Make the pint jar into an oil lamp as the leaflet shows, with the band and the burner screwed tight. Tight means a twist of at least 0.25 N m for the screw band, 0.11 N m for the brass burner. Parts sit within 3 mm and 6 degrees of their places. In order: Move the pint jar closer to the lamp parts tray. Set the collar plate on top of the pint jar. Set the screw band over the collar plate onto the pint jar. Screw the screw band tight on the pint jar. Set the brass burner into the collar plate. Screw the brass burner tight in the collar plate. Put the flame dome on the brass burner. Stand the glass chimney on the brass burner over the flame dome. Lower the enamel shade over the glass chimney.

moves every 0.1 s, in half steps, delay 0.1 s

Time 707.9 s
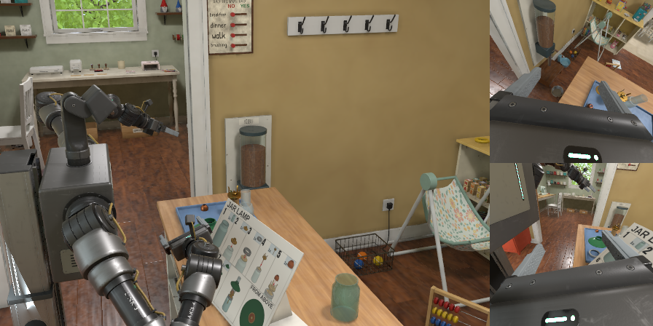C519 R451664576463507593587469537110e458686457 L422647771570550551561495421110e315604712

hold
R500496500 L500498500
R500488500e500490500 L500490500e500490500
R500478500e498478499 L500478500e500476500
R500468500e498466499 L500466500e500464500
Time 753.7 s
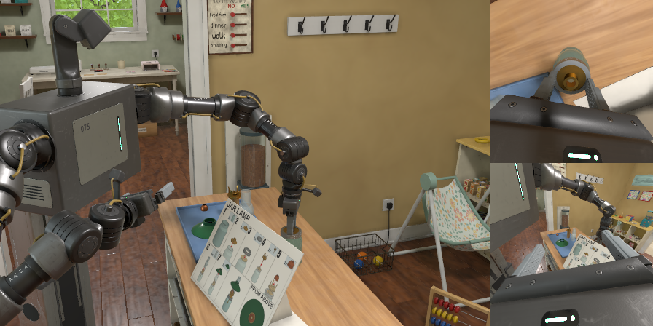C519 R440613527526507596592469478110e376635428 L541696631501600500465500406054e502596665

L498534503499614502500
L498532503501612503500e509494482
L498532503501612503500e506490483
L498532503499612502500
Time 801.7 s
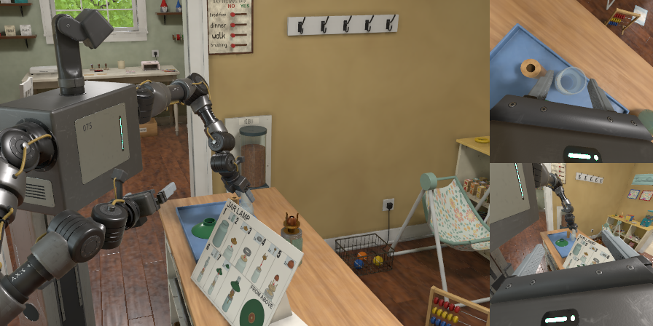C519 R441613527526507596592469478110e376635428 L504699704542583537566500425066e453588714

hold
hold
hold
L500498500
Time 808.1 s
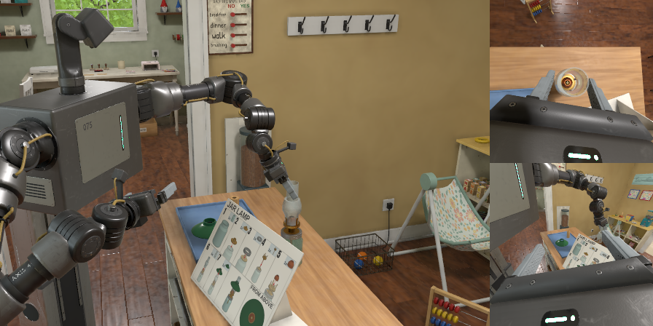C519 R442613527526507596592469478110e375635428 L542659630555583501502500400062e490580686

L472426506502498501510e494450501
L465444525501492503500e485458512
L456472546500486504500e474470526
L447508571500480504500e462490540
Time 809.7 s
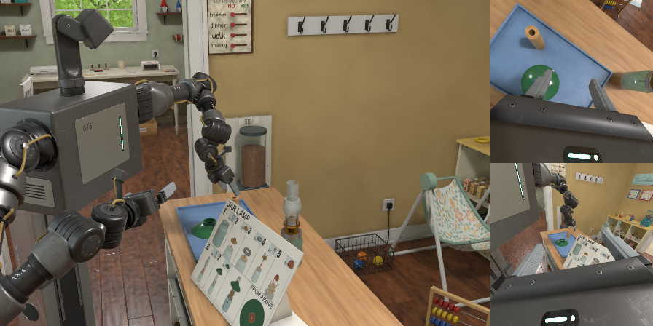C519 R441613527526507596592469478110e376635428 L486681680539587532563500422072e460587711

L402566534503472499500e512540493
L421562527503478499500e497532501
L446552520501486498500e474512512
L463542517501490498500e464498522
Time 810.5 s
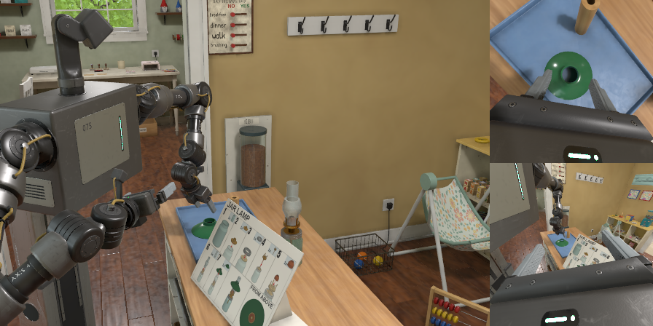C519 R441613527526507596592469478110e376635428 L464703690532585542579501439072e456594713

hold
L502500497
hold
hold
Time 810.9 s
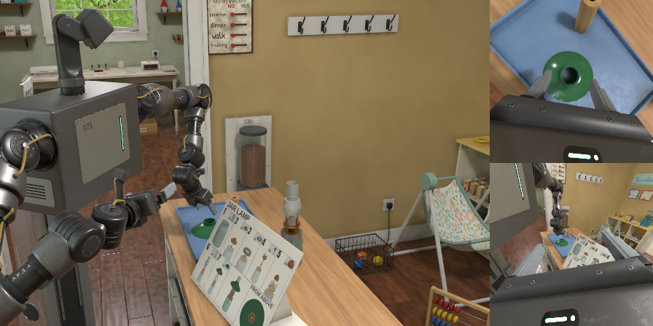C519 R441613527526507596592469478110e376635428 L464705690532585542579500439072e456596712

L505518503
L509538508
L510546511
L510542511
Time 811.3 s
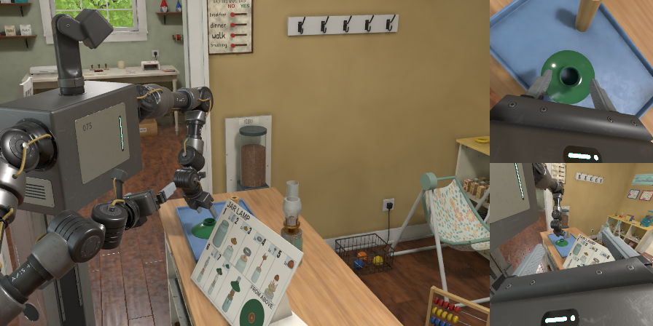C519 R441613527526507596592469478110e376635428 L465710691532585542579500439072e457598711

L506540509498502499500
L505534508
L504520505500500500500
L502508501
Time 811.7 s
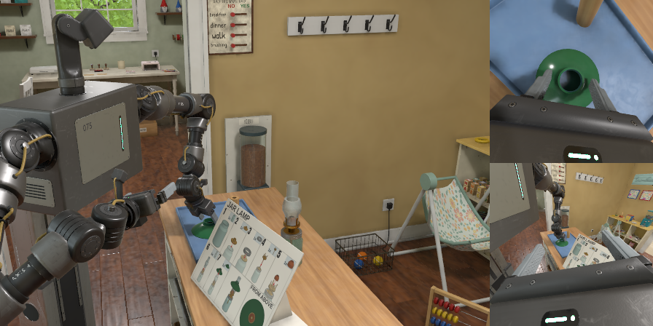C519 R441613527526507596592469478110e376635428 L467717693533585541579500438072e459604709

hold
hold
hold
L500498500500500500460
L500500500500500500460
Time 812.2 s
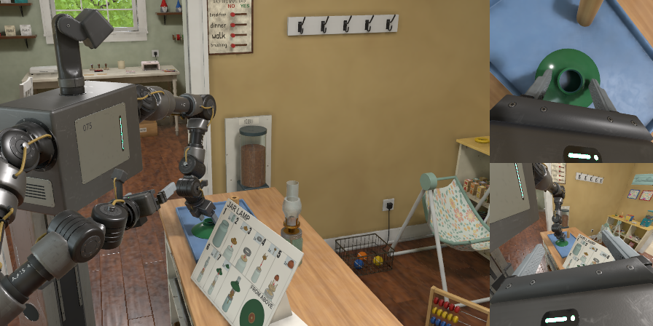C519 R441613527526507596592469478110e376635428 L467718693532585541579500438072e459604709

L500500500500500500460
L500500500500500500460
L500500500500500500490
L500500500500500500490
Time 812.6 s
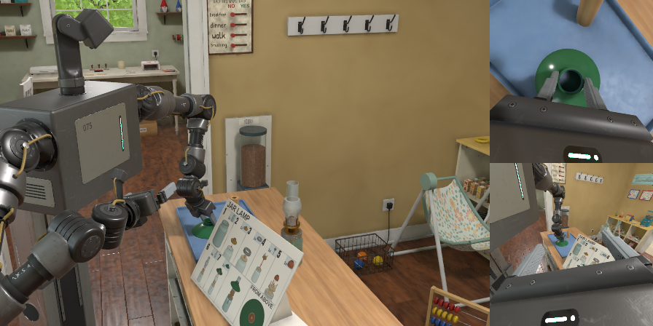C519 R441613527526507596592469478110e376635428 L467718693532585541579500438048e459604709

L500500500500500500490
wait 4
L500470500
L500438500
L499416502
L500412500
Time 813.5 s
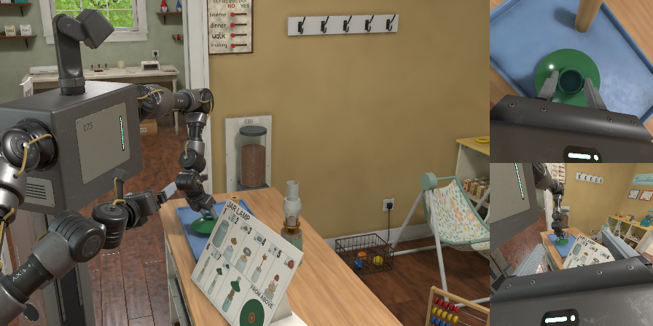C519 R442613527526507596592469478110e376635428 L467710693532585541579500438048e457599711

L503412499
L512414500500502500500
L529420507500506500500
L547424511500508500500
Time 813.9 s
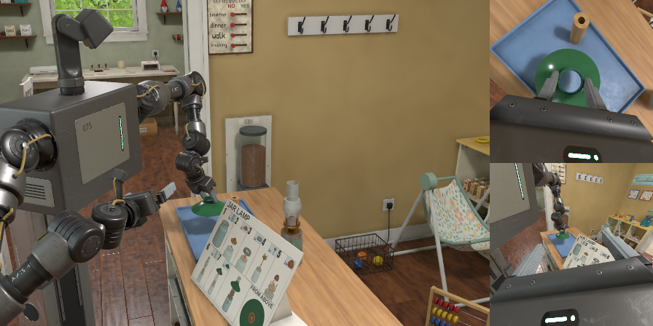C519 R441613527526507596592469478110e376635428 L469691693533585540578499437048e450586716

L571432515503512499500e471476508
L593436517503516499500
L610442518500518500500
L615446517500520500500
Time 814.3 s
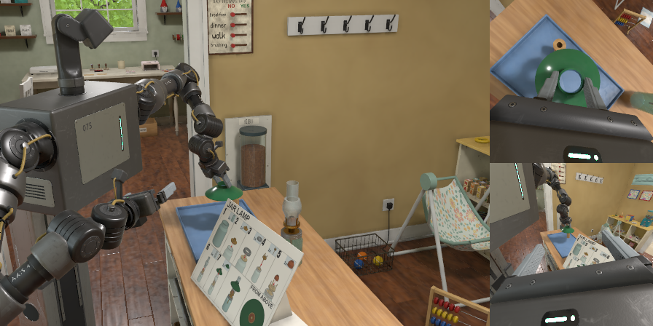C519 R441613527526507596592469478110e376635428 L484677696537585537571500430048e443579718

L618448509501522498500
L619446500501524498500
L613444487500524500500
L609442475500526500500
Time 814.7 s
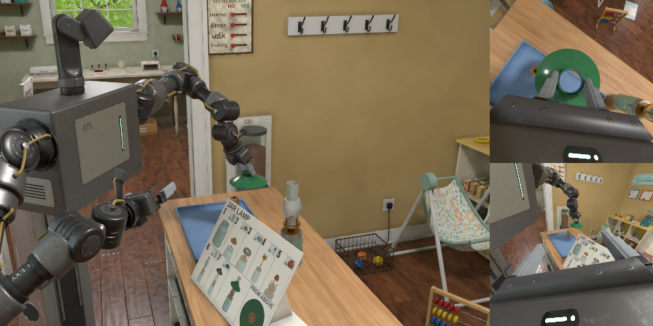C519 R441613527526507596592469478110e376635428 L506668698541585532561500421048e443578718

L602438456499528497500
L595434442499528497500
L579436425501528498500
L567440415500526500500
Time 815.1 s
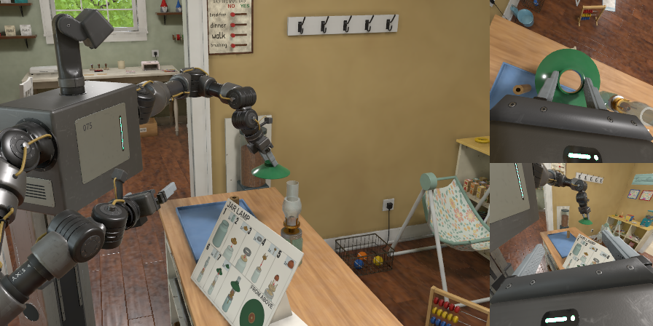C519 R441613527526507596592469478110e376635428 L530653688548585521542500409048e452581715

L545450422500520500500
L528462435500516500500
Re502500501 L516472442500514500500e540494476
Re500502500 L515472440500512500500e538478474
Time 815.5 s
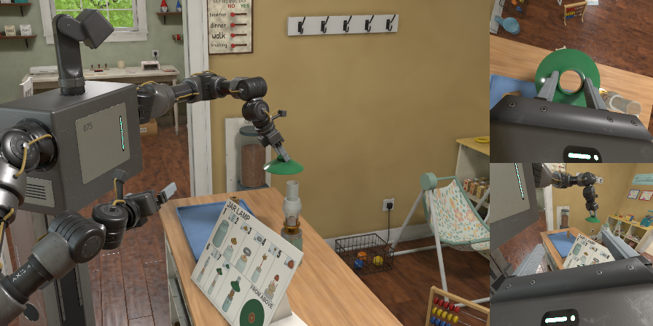C519 R442614527526507596592469478110e376635428 L538644674550585515529500404048e465584709

Re500500500 L512468434500514500500e540464471
L510468426500514500500e539460468
L508464417500514500500e543452463
L506464399500518500500e552444448
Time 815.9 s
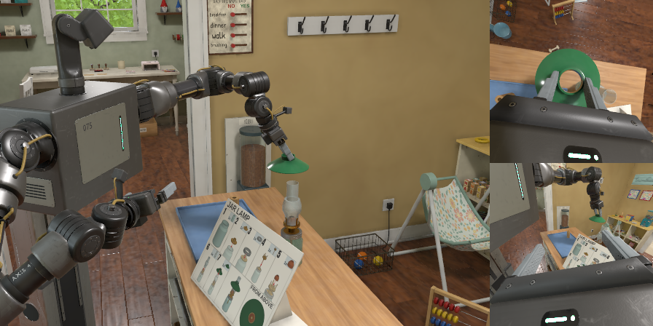C519 R441613527526507596592469478110e376635428 L541637658551585509518500402048e473578703

L503466388500520500500e555440440
L503482392500518500500e552444438
L502502408500516500500e541452443
L501524443500510500500e527470458
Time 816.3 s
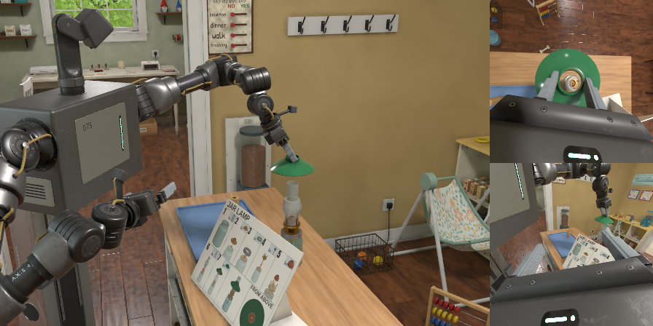C519 R441613527526507596592469478110e376635428 L542632638552585504507500400048e484566691

L500534474e514488478
L500524493e506502494
L500510500e502504501
Le498500503
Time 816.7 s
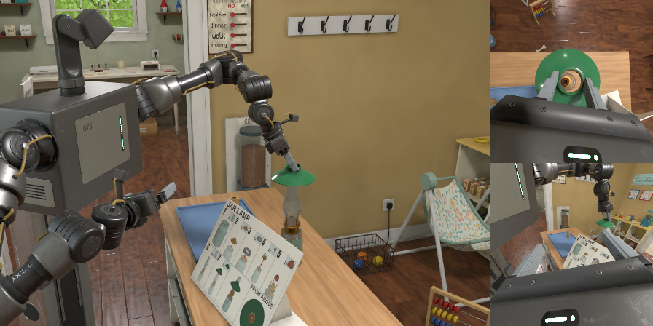C519 R441613527526507596592469478110e376635428 L542638630552585501503500400048e488562685

L498500499500502500500
L498498499
L500498500500500500500
hold
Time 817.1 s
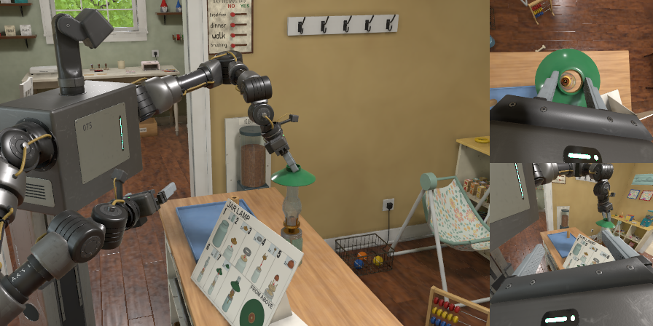C519 R441613527526507596592469478110e376635428 L542638630552585501502500400048e488563685

L499512502
L499534502
L499548502
L499548502
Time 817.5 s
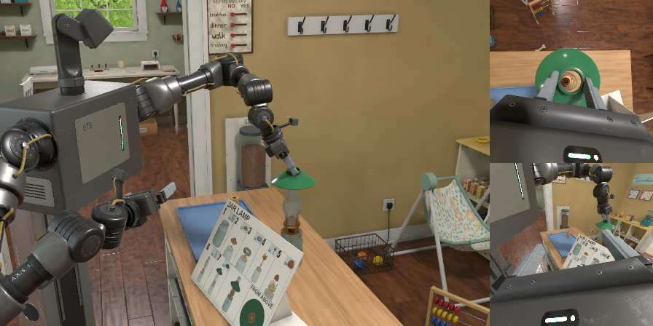C519 R441613527526507596592469478110e376635428 L542642630552585501502500400048e489564685

L499540502
L498530499
L498526499
L497526501
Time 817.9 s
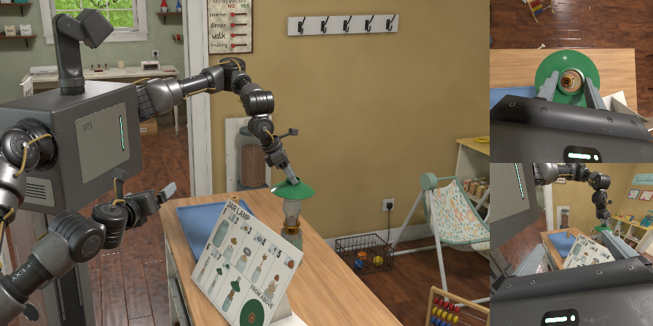C519 R441613527526507596592469478110e376635428 L542649631552585501502500400048e490569685

L502528501e506510494
L502526501e502504497
L500524500
L498522499
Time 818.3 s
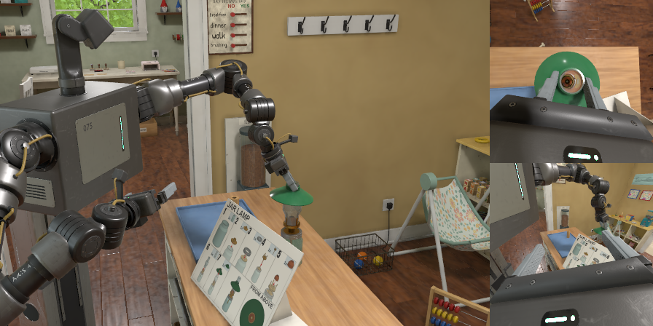C519 R442614527526507596592469478110e376635428 L542656631552585501502500400048e491571684

L498524499
L500526500
L500526500
L500524500
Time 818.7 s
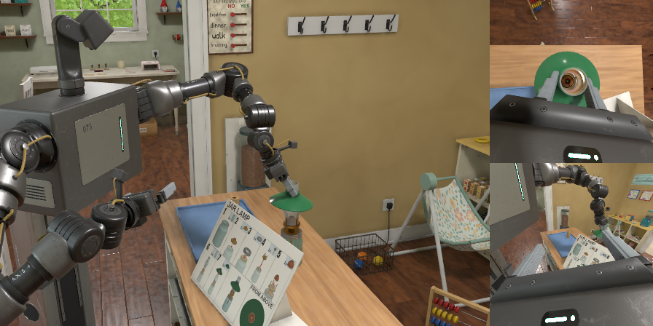C519 R441613527526507596592469478110e376635428 L542661631552585501502500400048e491574683

L498518499
hold
hold
hold
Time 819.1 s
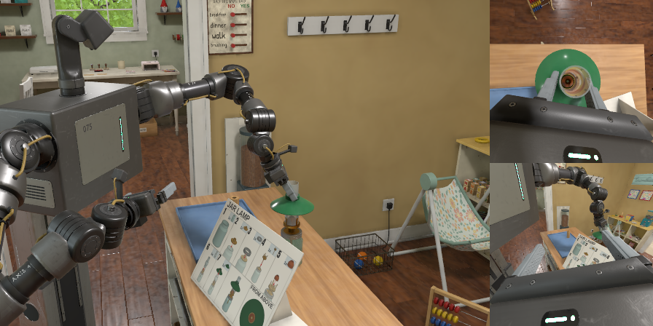C519 R441613527526507596592469478110e376635428 L542664630553585501502500400048e492576683

hold
L502500501500500500519
hold
L500500500
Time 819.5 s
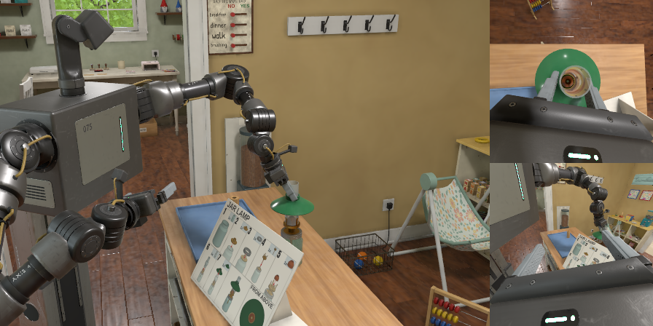C519 R441613527526507596592469478110e376635428 L542664631552585501502500400047e492576683

hold
hold
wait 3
L493474500
L486450500
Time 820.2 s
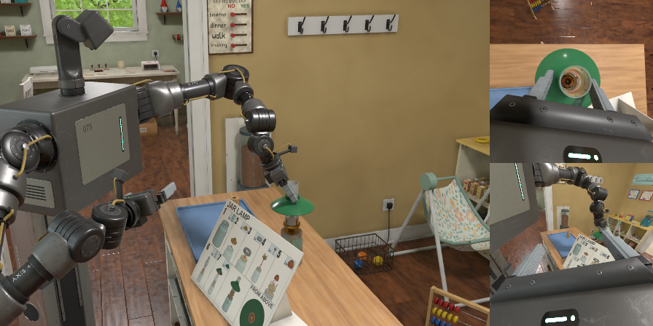C519 R441613527526507596592469478110e376635428 L542664631552585501502500400066e492576683

L481436497
L479436491500500500540
L479436477500500500540e505458484
L481440459500500500540e517448463
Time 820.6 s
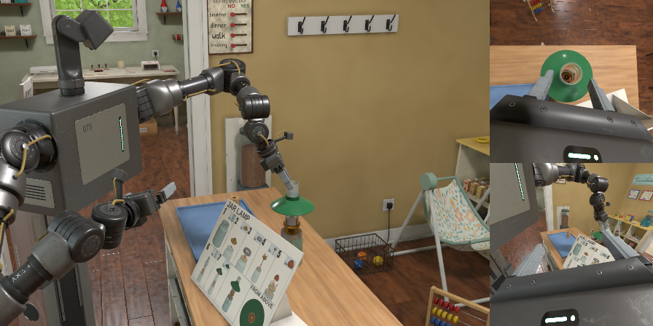C519 R441613527526507596592469478110e376635428 L538651629553585500502499400067e490570685

L481446438502500501536
L481452423e535438416
L481460426e528432413
L484468440
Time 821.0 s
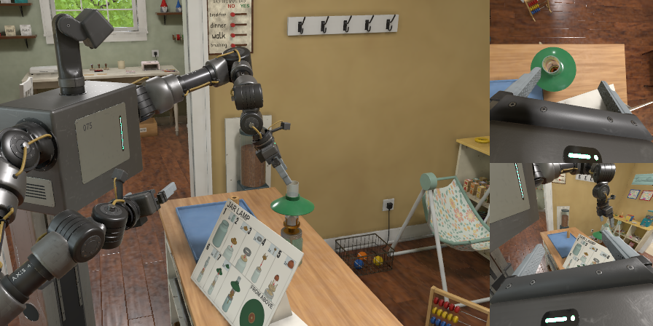C519 R441613527526507596592469478110e376635428 L534640616553585501502500400110e495559673

L492482469
hold
hold
L501502503
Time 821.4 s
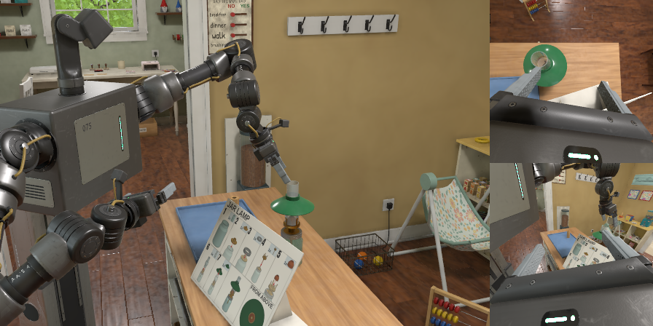C519 R441613527526507596592469478110e376635428 L532636610553585501502500400110e497552664

hold
hold
hold
hold
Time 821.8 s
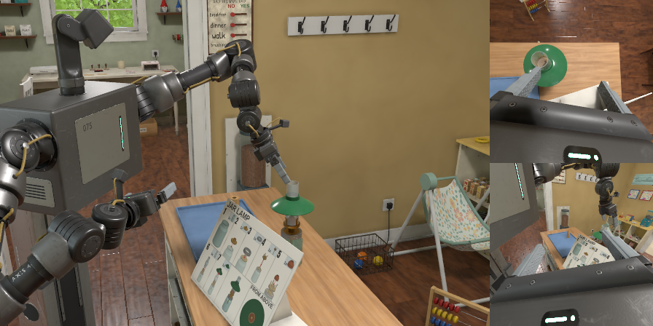C519 R441613527526507596592469478110e376635428 L532636610552585501502500400110e497552664

hold
hold
hold
hold
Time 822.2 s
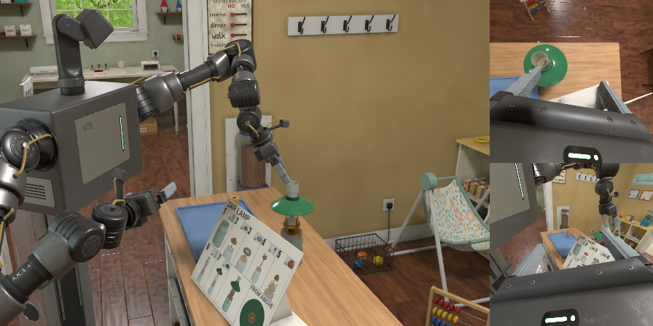C519 R441613527526507596592469478110e376635428 L532637610552585501502500400110e498552664

hold
hold
hold
hold
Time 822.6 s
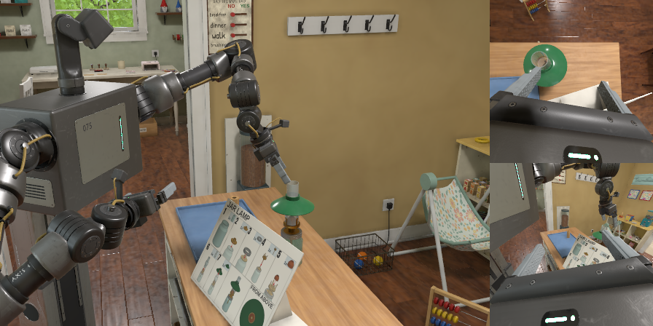C519 R441613527526507596592469478110e376635428 L532636610552585501502500400110e498552664

hold
hold
hold
hold
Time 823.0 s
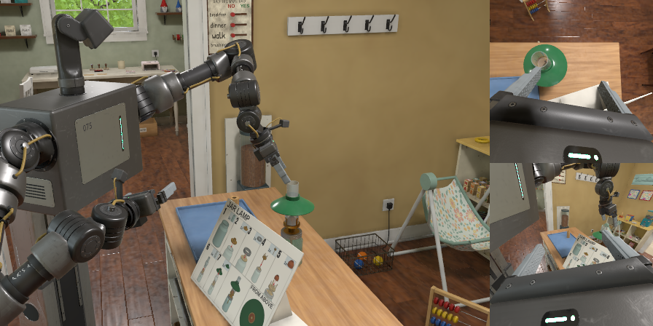C519 R441613527526507596592469478110e376635428 L532636610552585501502500400110e498552664

done
